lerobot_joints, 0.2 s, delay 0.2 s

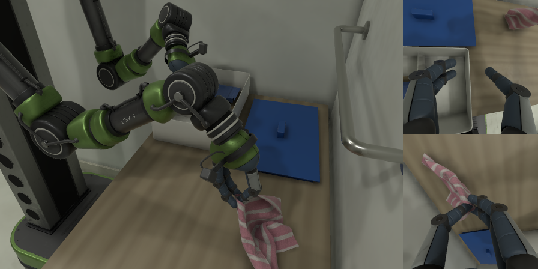R joints -1 31 92 -9 -76 -166, 712 -226 133, 13 1 -99, -96 23 -12, 0, tips 0 -5 146, 12 3 148, -12 3 148. L joints -9 5 130 45 -93 103, 531 57 171, 54 -18 -82, -11 -98 15, 53, tips 0 35 146, 12 -34 147, -12 -34 147. Torso joints 477. Base. Camera 785 -626 574, -28 76 -58, 94 34 -1
{"right_j1.pos": -1.1, "right_j2.pos": 30.6, "right_j3.pos": 91.8, "right_j4.pos": -9.5, "right_j5.pos": -76.0, "right_j6.pos": -166.2, "right_grip.pos": 0, "right_thumb_x.pos": 0.0, "right_thumb_y.pos": -4.8, "right_thumb_z.pos": 145.6, "right_index_x.pos": 11.5, "right_index_y.pos": 2.9, "right_index_z.pos": 147.7, "right_middle_x.pos": -11.5, "right_middle_y.pos": 3.3, "right_middle_z.pos": 147.8, "left_j1.pos": -9.0, "left_j2.pos": 4.9, "left_j3.pos": 130.2, "left_j4.pos": 45.2, "left_j5.pos": -92.7, "left_j6.pos": 102.8, "left_grip.pos": 42, "left_thumb_x.pos": 0.0, "left_thumb_y.pos": 35.5, "left_thumb_z.pos": 145.7, "left_index_x.pos": 11.5, "left_index_y.pos": -34.2, "left_index_z.pos": 146.7, "left_middle_x.pos": -11.5, "left_middle_y.pos": -34.3, "left_middle_z.pos": 146.8, "t1.pos": 477.1, "forward.pos": 0.0, "left.pos": 0.0, "turn_left.pos": 0.0}

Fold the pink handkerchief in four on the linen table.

{"right_j1.pos": -1.1, "right_j2.pos": 26.2, "right_j3.pos": 104.2, "right_j4.pos": -9.8, "right_j5.pos": -83.0, "right_j6.pos": -166.8, "right_grip.pos": 0, "right_thumb_x.pos": 0.0, "right_thumb_y.pos": 28.8, "right_thumb_z.pos": 121.0, "right_index_x.pos": 11.5, "right_index_y.pos": -26.8, "right_index_z.pos": 128.5, "right_middle_x.pos": -11.5, "right_middle_y.pos": -26.6, "right_middle_z.pos": 128.5, "left_j1.pos": -9.0, "left_j2.pos": 4.9, "left_j3.pos": 130.2, "left_j4.pos": 45.2, "left_j5.pos": -92.7, "left_j6.pos": 102.8, "left_grip.pos": 42, "left_thumb_x.pos": 0.0, "left_thumb_y.pos": 35.7, "left_thumb_z.pos": 145.7, "left_index_x.pos": 11.5, "left_index_y.pos": -34.9, "left_index_z.pos": 146.6, "left_middle_x.pos": -11.5, "left_middle_y.pos": -34.4, "left_middle_z.pos": 146.8, "t1.pos": 477.1, "forward.pos": 0.0, "left.pos": -0.1, "turn_left.pos": 0.0}
